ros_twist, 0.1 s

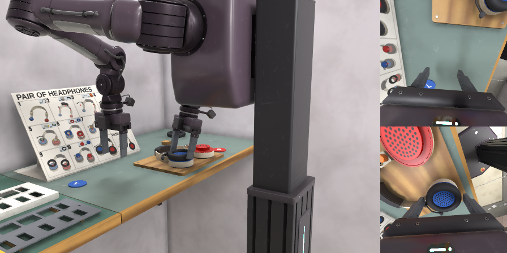R 290 -141 56, 10 22 -97, -92 39 0, 96. L 406 53 87, 0 0 -100, -100 1 0, 70. Base. Camera -394 803 375, 55 -81 -20, -83 -56 -1

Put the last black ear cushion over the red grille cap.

right_twist: {linear: {x: 0.019, y: -0.031, z: 0.092}, angular: {x: 0.00, y: 0.00, z: 0.00}}
right_gripper: {position: 0.096}
left_twist: {linear: {x: 0.000, y: 0.000, z: 0.000}, angular: {x: 0.00, y: 0.00, z: 0.00}}
left_gripper: {position: 0.070}
cmd_vel: {linear: {x: 0.000, y: 0.000}, angular: {z: 0.00}}
